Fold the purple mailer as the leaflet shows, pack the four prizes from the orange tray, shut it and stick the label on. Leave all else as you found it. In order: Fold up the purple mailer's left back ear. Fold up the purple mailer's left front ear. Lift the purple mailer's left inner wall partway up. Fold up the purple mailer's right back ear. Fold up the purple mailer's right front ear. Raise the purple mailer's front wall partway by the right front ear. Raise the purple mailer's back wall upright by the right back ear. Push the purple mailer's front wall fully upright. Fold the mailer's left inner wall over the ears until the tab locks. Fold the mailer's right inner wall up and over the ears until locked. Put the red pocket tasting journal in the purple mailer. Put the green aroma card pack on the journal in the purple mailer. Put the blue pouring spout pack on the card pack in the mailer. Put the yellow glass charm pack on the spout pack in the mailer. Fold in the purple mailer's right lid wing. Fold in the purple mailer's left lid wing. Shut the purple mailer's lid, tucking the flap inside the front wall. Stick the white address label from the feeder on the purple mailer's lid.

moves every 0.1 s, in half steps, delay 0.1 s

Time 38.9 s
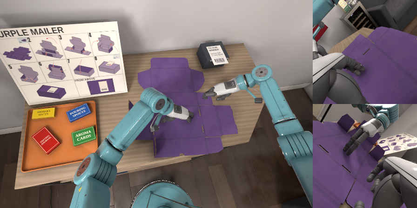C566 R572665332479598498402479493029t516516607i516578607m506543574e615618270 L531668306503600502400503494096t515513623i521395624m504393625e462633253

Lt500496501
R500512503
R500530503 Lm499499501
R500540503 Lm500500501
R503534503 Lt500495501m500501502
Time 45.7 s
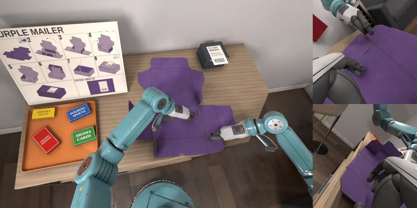C566 R573667286480598498402480493031t516515607i516578607m506543574e643633233 L532668307502600502400502493096t515509623i521395624m504396625e463632253

R475464500 Lm500495501
R466466500t499502499
R459470499 Lm501494500
R455478497t499503499 Lt501498501
R452486497 Lm501493500
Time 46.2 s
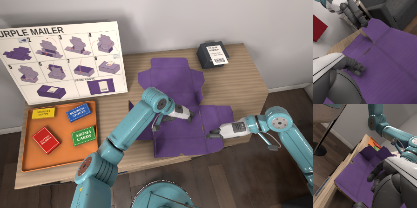C566 R567658286480598499402480493031t516515607i516578607m506543574e642632237 L532668307503600502400503493096t515509623i521395624m504396625e463632253

R450494499
R449500498
R453506499t500499501 Lm500493500
R460512500t500498501 Lt501499500
R467518502t500497501 Lt501500500m500493500
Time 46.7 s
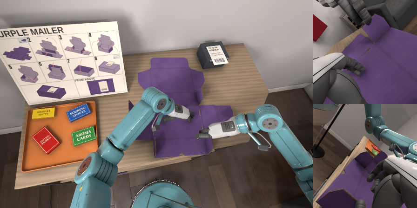C566 R555654285480598499402480493027t515519606i516578607m506543574e635634243 L532668307502600502400502493096t515507624i521395624m504395625e463632253

R473526502t500496501
R473534502t500495501 Lm500492500
R469536500
R476530499t501499500
R489516500 Lm500494499
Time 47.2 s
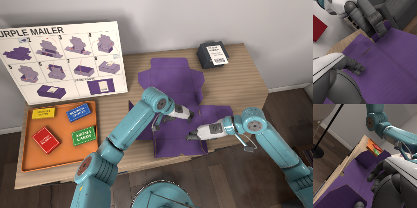C566 R547660284480598498402479492031t515515607i516578607m506543574e630638244 L532668307502600502400502493096t515508623i521395624m504392626e463632253

Lm500495499
R500502503 Lm500496499
Lm500498500
Rt500501500
R496512501 Lt502500500m500499501
